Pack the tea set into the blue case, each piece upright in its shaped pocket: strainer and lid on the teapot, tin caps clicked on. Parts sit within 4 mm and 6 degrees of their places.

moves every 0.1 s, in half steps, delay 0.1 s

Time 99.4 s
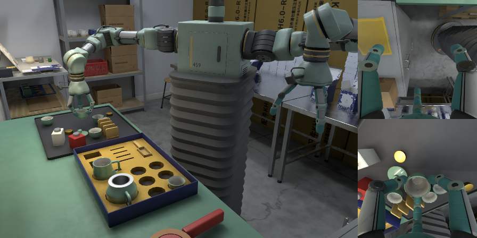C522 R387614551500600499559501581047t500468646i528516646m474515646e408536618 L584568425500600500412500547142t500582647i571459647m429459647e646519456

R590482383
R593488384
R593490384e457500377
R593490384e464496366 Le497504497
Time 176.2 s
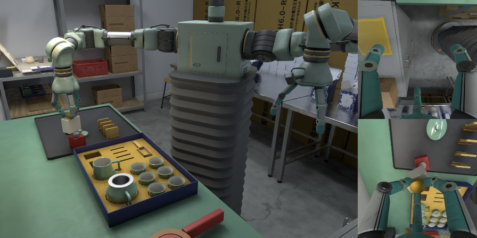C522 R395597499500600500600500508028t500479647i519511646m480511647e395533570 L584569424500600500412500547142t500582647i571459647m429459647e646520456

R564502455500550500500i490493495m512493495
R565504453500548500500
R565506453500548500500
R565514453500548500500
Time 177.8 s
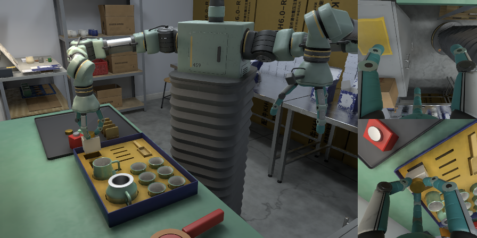C522 R416609482500600500588500452028t500479647i519511646m480512647e398544550 L584569424500600500412500547142t500582647i571459647m429459647e646520456

hold
hold
hold
R500498503
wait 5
R501498504
hold
hold
R500496503
Rm511492494
hold
hold
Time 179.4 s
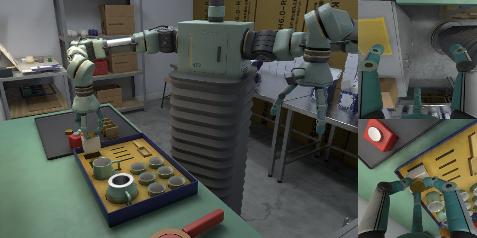C522 R416609482500600500588500452028t500479647i519511646m480511647e398544550 L584569424500600500412500547142t500582647i571459647m429459647e646520456

hold
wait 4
R500508503498498501500
R500520503498496501500
R498528504
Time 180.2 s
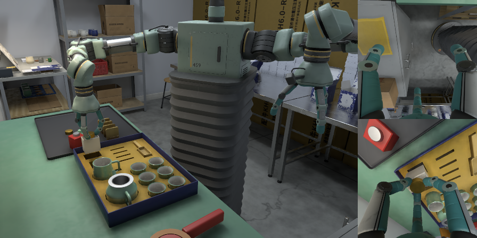C522 R416609482500600500588500452028t500479647i519511646m480511646e398544550 L584569424500600500412500547142t500582647i571459647m429459647e646520456

R500528503
R500524503
R503520503
R500512503
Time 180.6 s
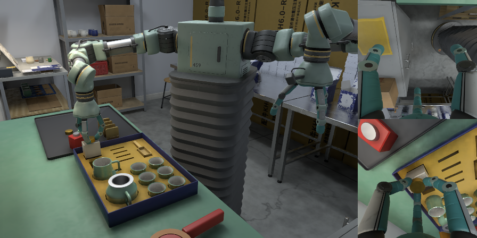C522 R416614482500600500588500453028t500479647i519511646m480511646e398546550 L584569424500600500412500547142t500582647i571459647m429459647e646520456

hold
R500500503
hold
hold
R501506502
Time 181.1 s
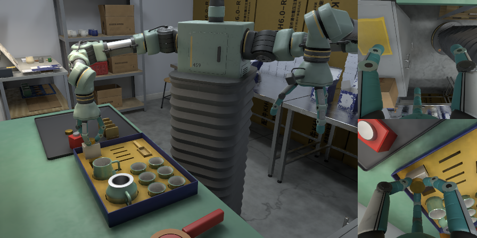C522 R416616482500600499588500453028t500479647i519511646m480511646e398547550 L584569424500600500412500547142t500582647i571459647m429459647e646520456

R501514502
R500520503
R500518503
R500512503
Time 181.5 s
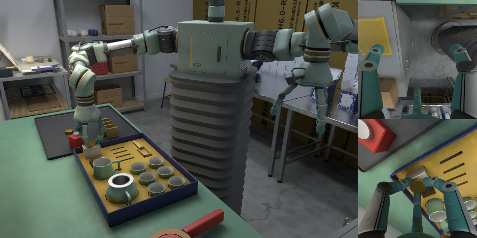C522 R416618482500600500588500453028t500479647i519511646m480511646e398549550 L584569424500600500412500547142t500582647i571459647m429459647e646520456

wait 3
Rt500505498i495497498m505496498
Rt500501500i500500501m501500500
Rt500498500i501501500m499501500
Rt500497500i503501500m498501500
Rt500496500i504502500m497502500
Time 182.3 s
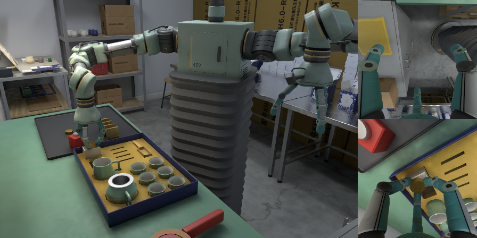C522 R416619482500600499588500453030t500477647i520511647m479512647e398549550 L584569424500600500412500547142t500582647i571459647m429459647e646520456

Rt500497500m497502500
Ri504502500m498501500
Rm500500499
Ri503502501m501499500
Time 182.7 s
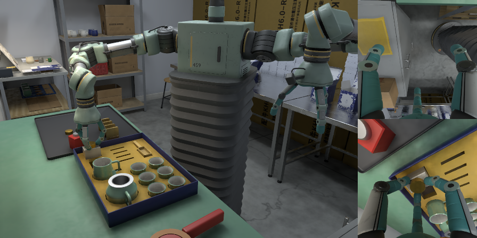C522 R416620482500600500588500453037t500474647i522512646m476514647e398549550 L584569424500600500412500547142t500582647i571459647m429459647e646520456

hold
R499486506i502502500e499486496
R493464511500498500500
R479448531500496500500t500499500i500501500
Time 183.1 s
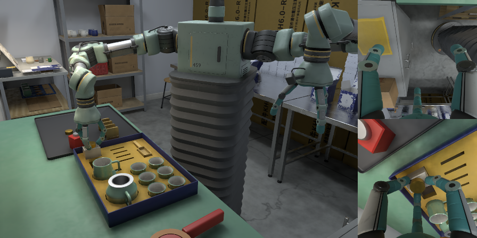C522 R416619482500600500588500453038t500473647i524514646m477513647e398549550 L584569424500600500412500547142t500582647i571459647m429459647e646520456

R456444560500494500500i499499501
R439458587500490500500m500501500
R428474604500488500500i499499500m499501500
R423488611500488500500
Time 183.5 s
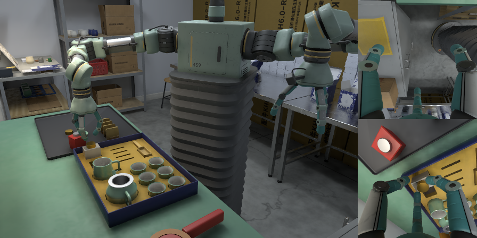C522 R410612490500600500590500456038t500473647i524514647m477513647e396543559 L584569424500600500412500547142t500582647i571459647m429459647e646520456

R420498611500488500500
R420502611500486500500t500500499
R420506611503486500500
R423506611501488502500
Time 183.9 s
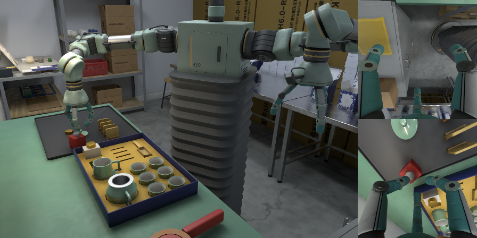C522 R397611507500600499593500463039t500473647i524514646m476514647e395541577 L584568424500600500412500547142t500582647i571459647m429459647e646520456

R423508611500488500500
R423512611500488500500
R423516611500488500500
R427528603501488502500
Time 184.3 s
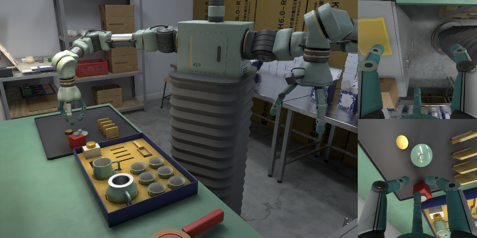C522 R385613525500600500595500469039t500473646i524514646m476514647e398539593 L584569424500600500412500547142t500582647i571459647m429459647e646520456

R436546592501490502500
R453556568500492500500
R472556541
R488542517
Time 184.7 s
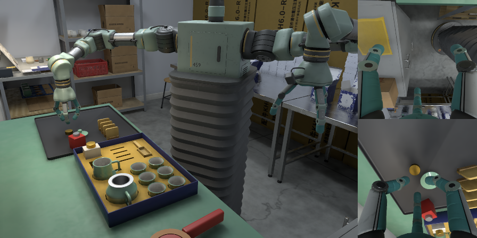C522 R373619540500600500597500475039t500473646i524514646m476514647e400538602 L584568424500600500412500547142t500582647i571459647m429459647e646520456

R499524506
hold
hold
hold
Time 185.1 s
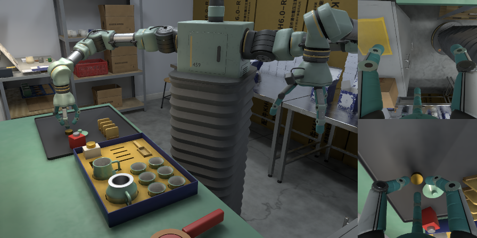C522 R372625542500600500597500476039t500473646i524514646m476514647e400539602 L584569424500600500412500547142t500582647i571459647m429459647e646520456

hold
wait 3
R502496499
hold
hold
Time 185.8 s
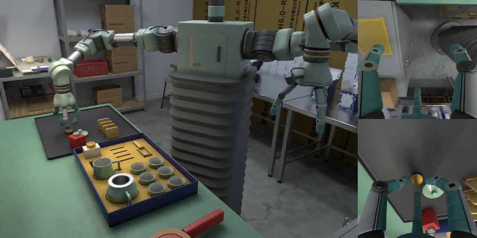C522 R372625542500600500597500476039t500473646i524514646m476514647e400539602 L584569424500600500412500547142t500582647i571459647m429459647e646520456

hold
R500502500t500496500i503502500m497502500
R500510500
R502524499t500497500
R502536499
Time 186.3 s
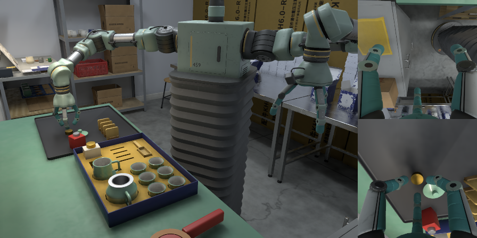C522 R372626542500600500597500476045t500469646i526515646m474515647e400540601 L584568424500600500412500547142t500582647i571459647m429459647e646520456

R503540500
R501536502
R503524503
hold
